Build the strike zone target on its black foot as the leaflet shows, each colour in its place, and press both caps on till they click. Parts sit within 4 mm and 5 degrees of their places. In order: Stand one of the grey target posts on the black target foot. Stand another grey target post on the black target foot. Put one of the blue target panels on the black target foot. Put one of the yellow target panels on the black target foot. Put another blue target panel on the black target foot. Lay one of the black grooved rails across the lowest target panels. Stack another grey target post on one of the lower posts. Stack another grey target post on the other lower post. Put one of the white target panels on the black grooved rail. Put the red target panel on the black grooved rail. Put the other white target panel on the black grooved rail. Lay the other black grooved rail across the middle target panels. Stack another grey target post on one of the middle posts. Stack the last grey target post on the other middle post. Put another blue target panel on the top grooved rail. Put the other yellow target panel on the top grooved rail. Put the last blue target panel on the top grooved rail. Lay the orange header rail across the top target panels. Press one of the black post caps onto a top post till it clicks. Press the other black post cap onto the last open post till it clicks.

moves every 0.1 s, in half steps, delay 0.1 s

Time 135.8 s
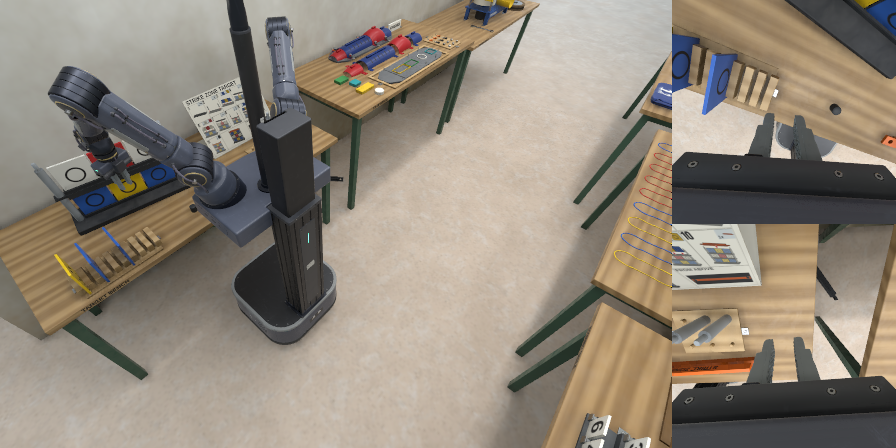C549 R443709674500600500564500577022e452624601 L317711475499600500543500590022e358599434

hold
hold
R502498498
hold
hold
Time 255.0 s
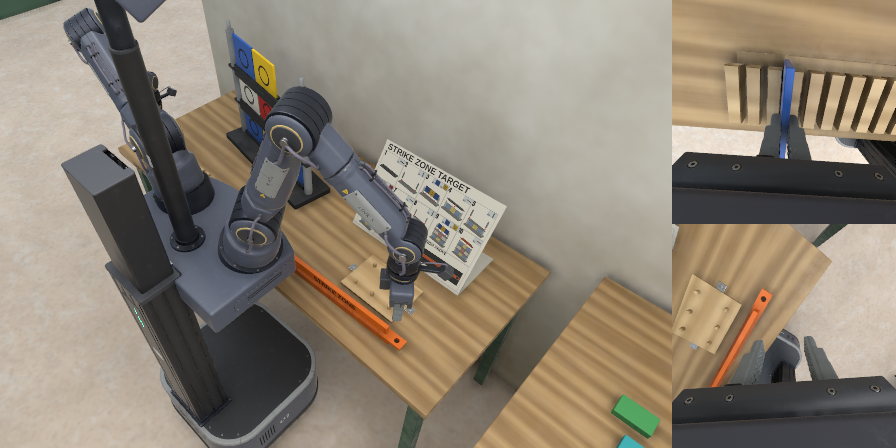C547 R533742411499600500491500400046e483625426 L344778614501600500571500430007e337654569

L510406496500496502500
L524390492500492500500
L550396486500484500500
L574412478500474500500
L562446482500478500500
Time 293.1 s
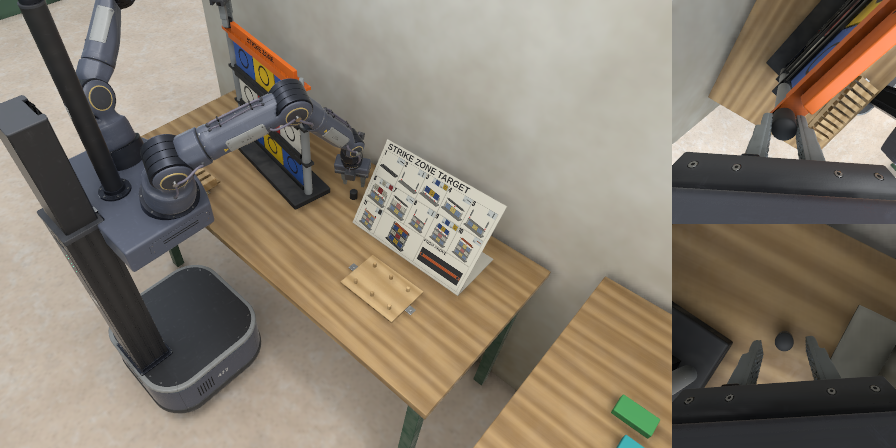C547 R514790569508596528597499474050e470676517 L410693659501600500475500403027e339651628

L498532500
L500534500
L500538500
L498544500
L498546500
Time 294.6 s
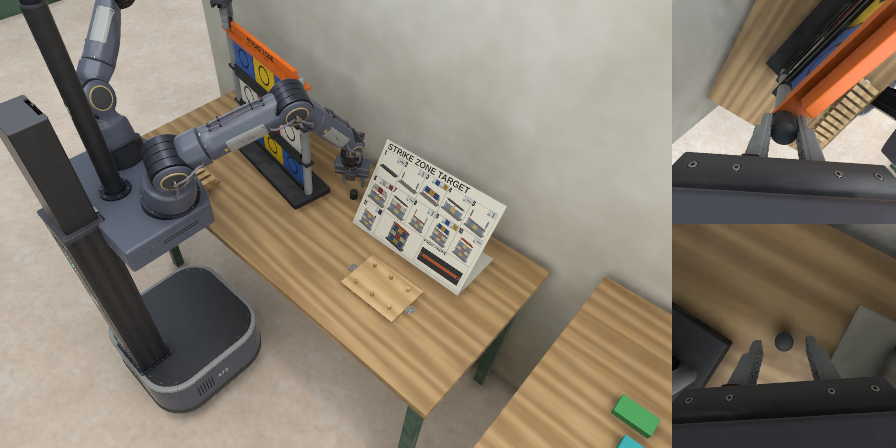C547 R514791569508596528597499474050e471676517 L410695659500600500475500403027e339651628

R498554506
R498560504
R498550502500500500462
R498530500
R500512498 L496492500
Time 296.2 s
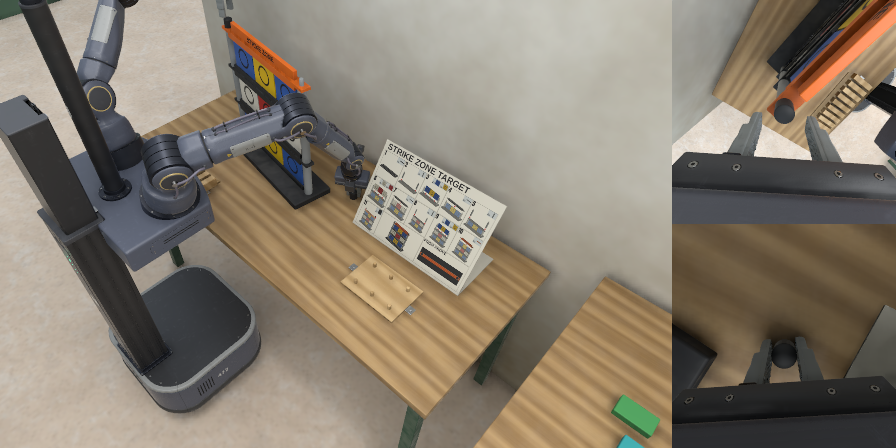C547 R514802570508596528597500474027e472686519 L410683659500600500476499403051e343648625

R498404500 L450506486500472500500
R496386500 L428548482500460500500e406480502
R498376500 L416572480500454500500e396480496
R498372500 L414578478500452500500
R498376500 L416578476500454500500
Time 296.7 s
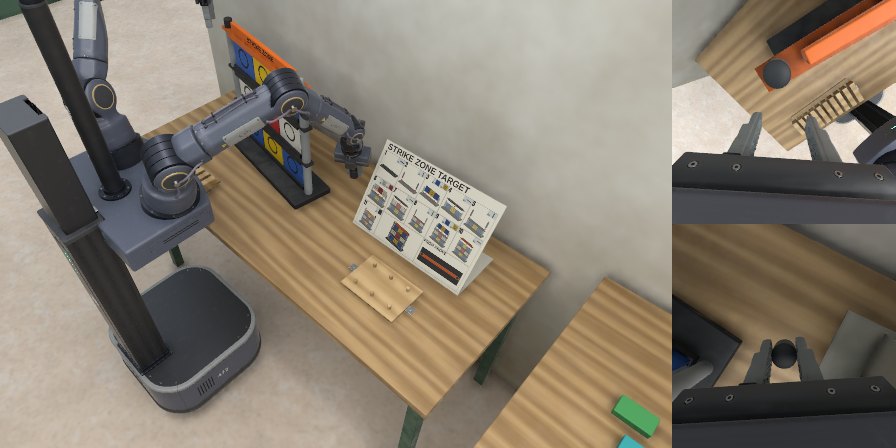C547 R514777570508596528597499474027e468668516 L394692655500600500506500400051e326643624

R500374500 L416576476500452500500
R500372500 L414578476500452500500
R498374500 L416576476500452500500
R498376500 L418576476500454500500
R496376500500498500500 L418574478500454500500
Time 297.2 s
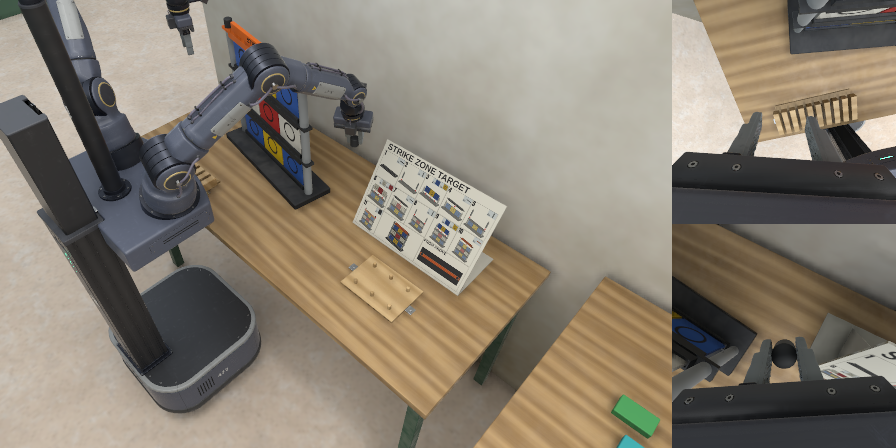C547 R514740570508596528597500474027e456647510 L371715648500600500551501414051e305634610

R486376500500494500500 L414576476500452500500
R474376500500492500500 L414576476500452500500
R458382500500486500500 L418576476500454500500
R446388500500480500500 L424570480500456500500e482500490
R430394502500474500500 L438556484500464500500
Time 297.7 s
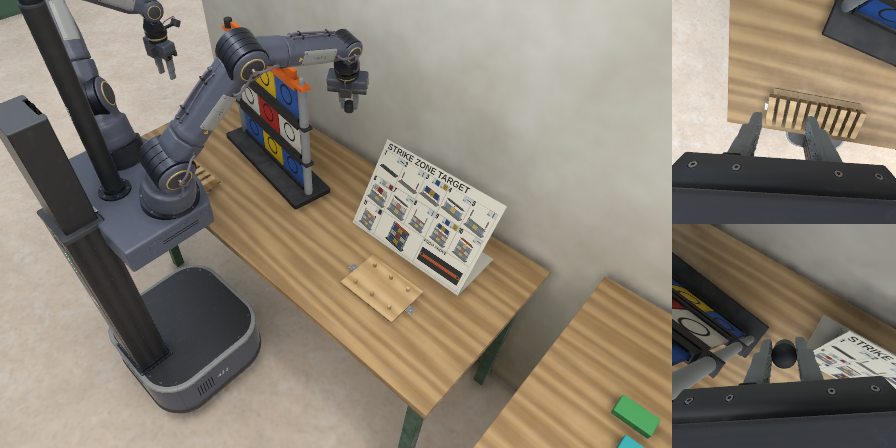C547 R508712571506596528598499482027e448638505 L351734643499600500580501440051e301631603

R418400500500470500500 L454540486500474500500
R410412498498468500500 L476518492500488500500
R406418498498464500500
R402424500500462502500
R408436498500466502500
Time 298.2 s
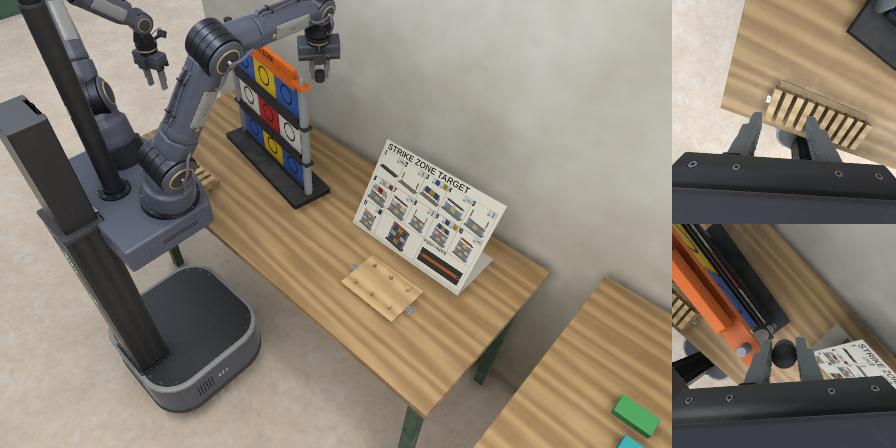C547 R483686571497596528599499515027e434627494 L343741641500600500589500453051e299631602

R434480498500476502500
R466524498500488500500
R490532498 L500500498
hold
R500500498500500500500
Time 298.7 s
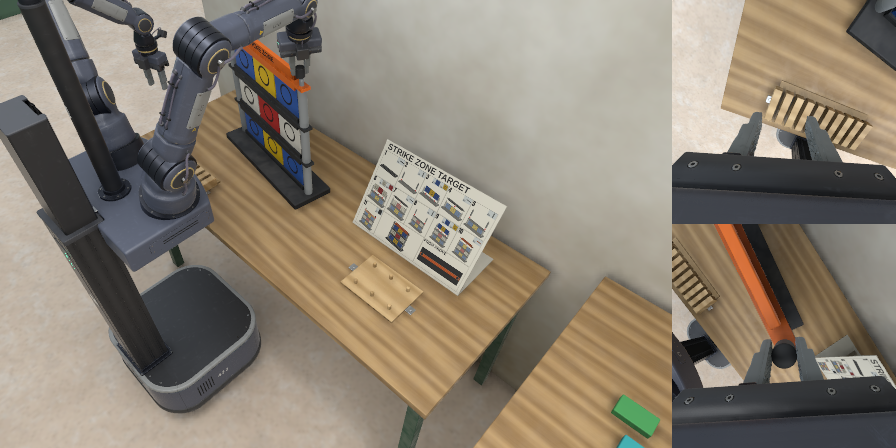C547 R474686571494596527597499526027e431626491 L343741641499600500588500453051e299631602

hold
hold
R502500496
R504500496
R504504496
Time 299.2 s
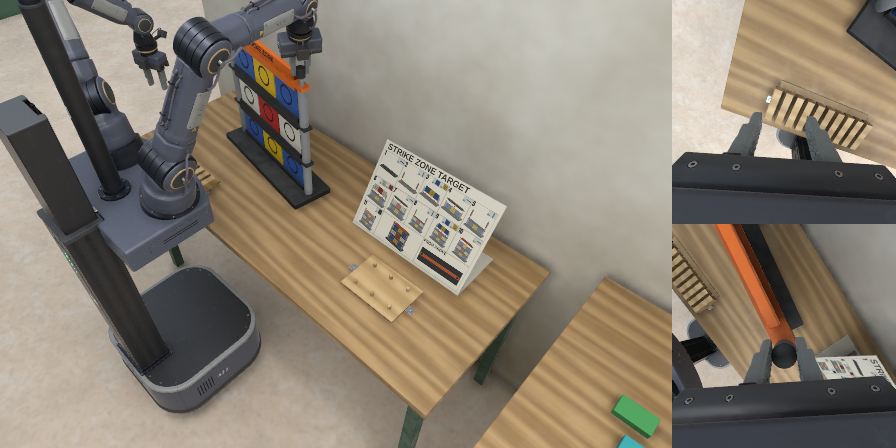C547 R474686570494596527597499526027e431626491 L343741641499600500588500453051e299631602

R500508498
R498510498
R498510498
R500510498
R500510498
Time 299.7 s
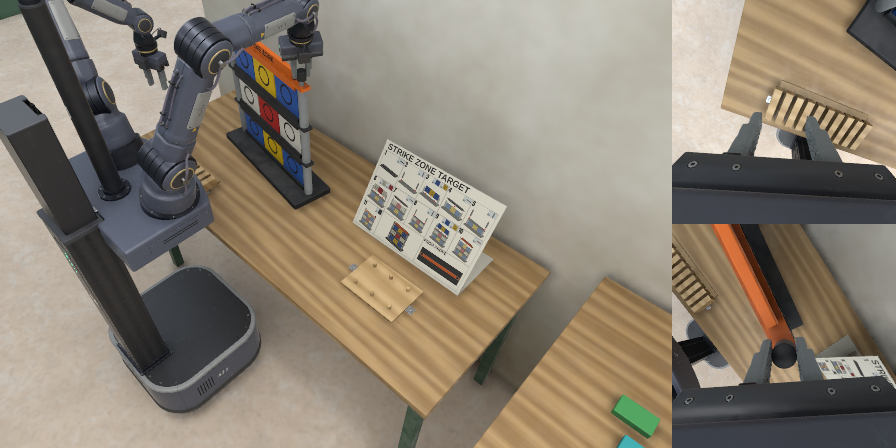C547 R474689571494596527597499526027e432626492 L343741641499600500588500453051e299631602

R498510498
R498510498
R498510498
R500510496
R500510496
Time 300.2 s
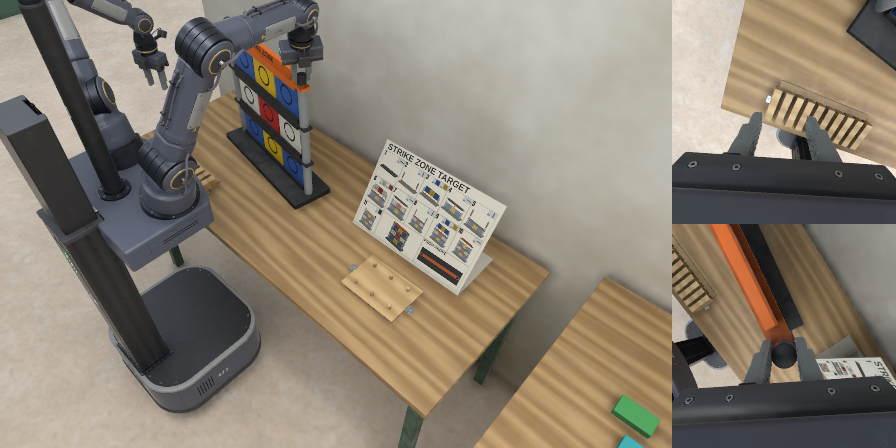C547 R474692570494596527597499526027e432626492 L343741641499600500588500453051e299631602

R500510498
R498512498
R498516498
R500520498
R500524498
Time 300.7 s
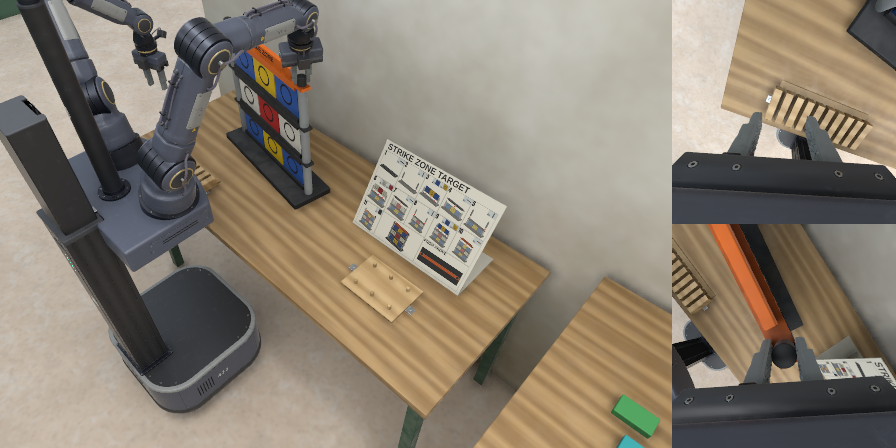C547 R474693571494596528597499526027e432626492 L343741641500600500588500453051e299631602

R500528496
R500532496
R500538498
R500542498
R502500500500500500500
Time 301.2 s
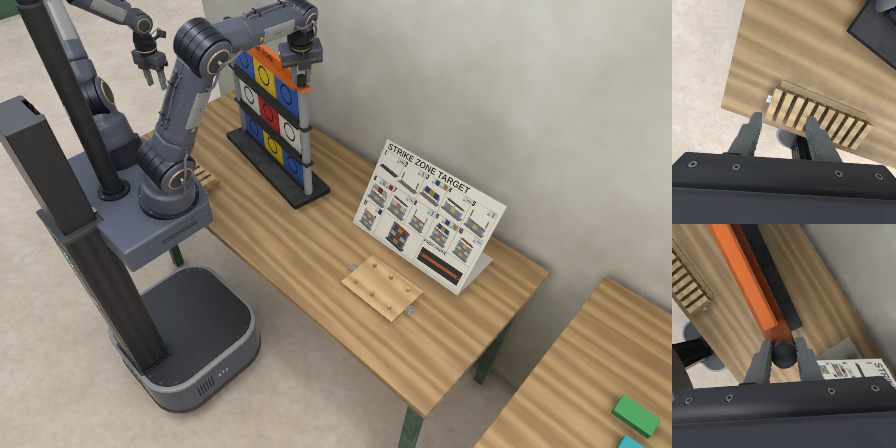C547 R474693571494596529597498526027e432626491 L343741641500600500588500453051e299631602

R502500498498500502500
hold
hold
hold
hold
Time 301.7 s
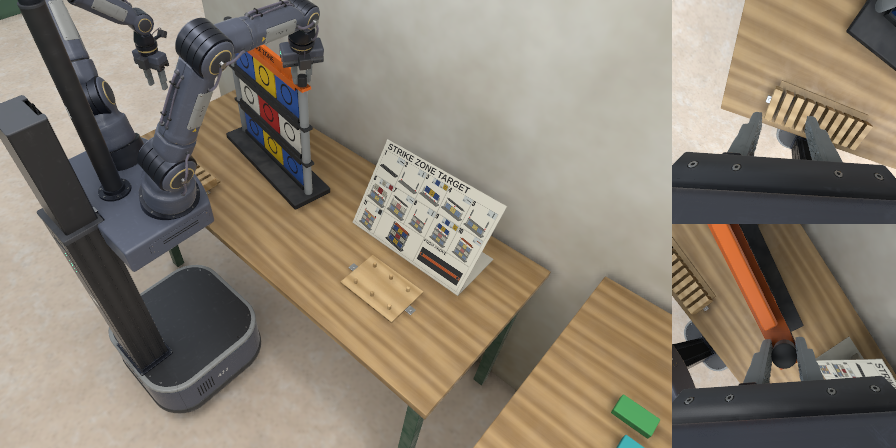C547 R474693571493596528597499526027e432626492 L343741641499600500588500453051e299631602

R498500496498500500523
hold
R498498496
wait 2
R500494498
R500472498
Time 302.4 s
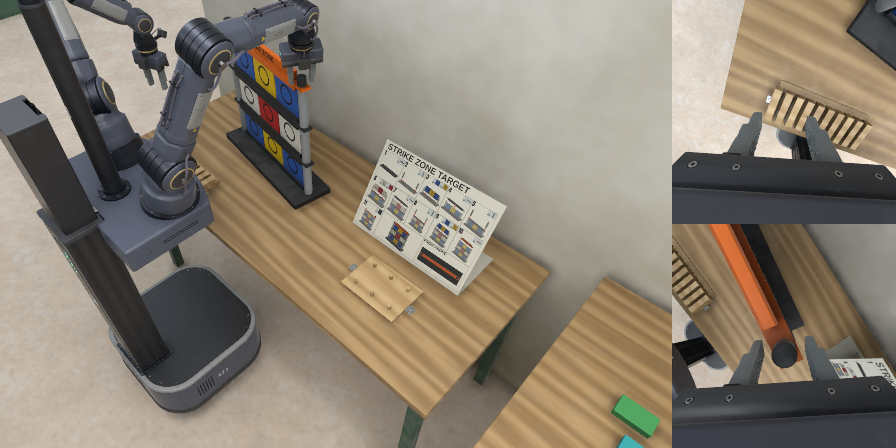C547 R474693570493596528597499526050e432626492 L343741641499600500588500453051e299631602

R496444494
R484424472
R472420446
R458446416
R448480396
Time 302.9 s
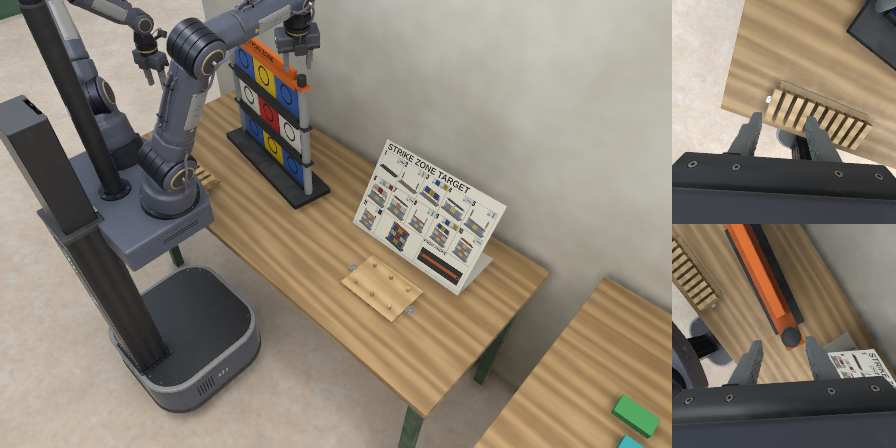C547 R471677563494596528597499526050e424623482 L343741641499600500588500453051e299631602

R446502390
R446506392
R454504412
R468504438
R484502468
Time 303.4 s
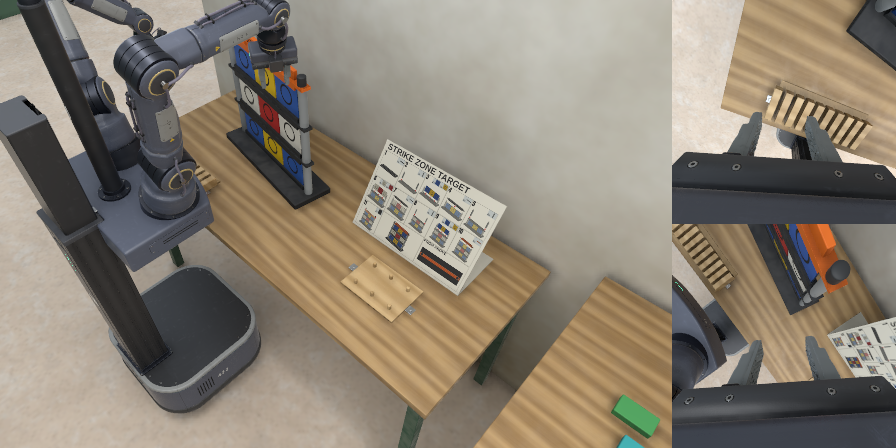C547 R459677539494596528597499526050e409623466 L343741641499600500588500453051e299631602

R494500488
hold
hold
hold
hold
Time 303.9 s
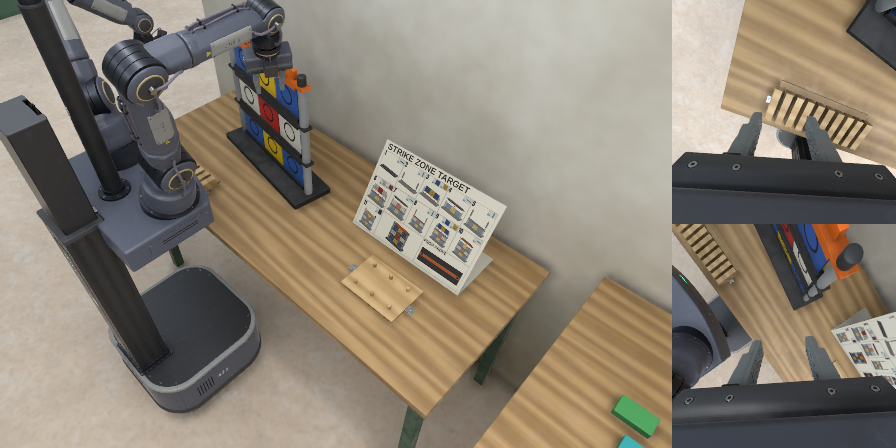C547 R457678535493596528597499526050e406623463 L343741641499600500588500453051e299631602

hold
hold
hold
hold
hold
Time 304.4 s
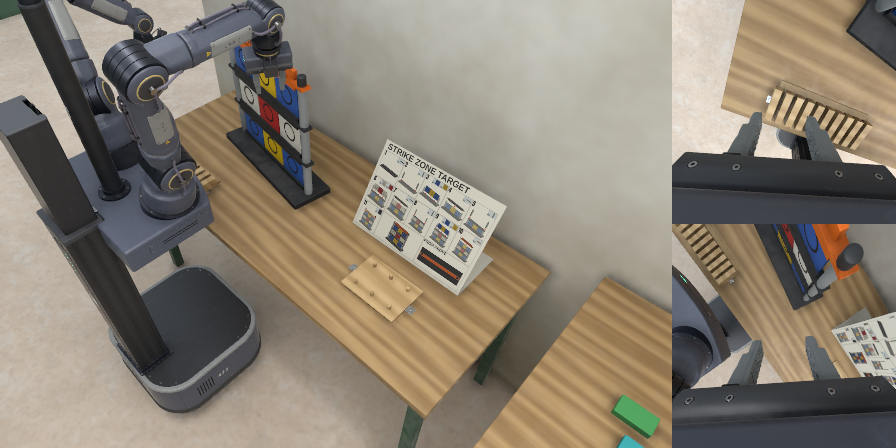C547 R457678535493596527597499526050e406623463 L343741641499600500588500453051e299631602

hold
hold
hold
hold
hold
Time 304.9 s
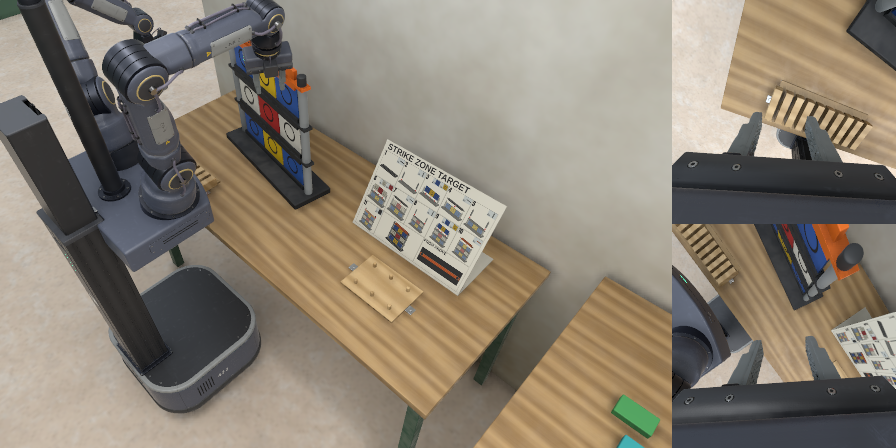C547 R457678535493596527597499526050e406623463 L343741641499600500588500453051e299631602

done
